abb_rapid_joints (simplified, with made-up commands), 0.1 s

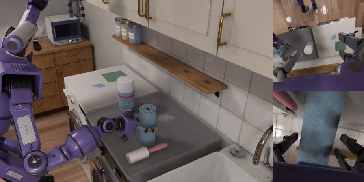R joints 13 51 19 113 -147 30 -159, 632 -449 114, 97 0 -26, 0 100 0, 128. L joints 167 62 -93 79 -46 115 -122, 480 91 558, 0 0 -100, 0 100 0, 128. Torso joints 420. Camera 61 -1403 880, 41 79 -47, 88 -47 -2
T_ROB_R: MoveAbsJ [12.8,51.4,18.7,113.2,-146.6,30.1,-159.3], v10, fine, tool0;
T_ROB_R: g_MoveTo 127.9;
T_ROB_L: MoveAbsJ [167.1,62.1,-92.7,78.8,-46.4,114.9,-122.0], v10, fine, tool0;
T_ROB_L: g_MoveTo 128.0;
Set_torso [420.0];

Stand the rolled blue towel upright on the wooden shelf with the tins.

T_ROB_R: MoveAbsJ [12.8,51.1,18.6,113.1,-147.0,29.6,-159.5], v20, fine, tool0;
T_ROB_R: g_MoveTo 87.9;
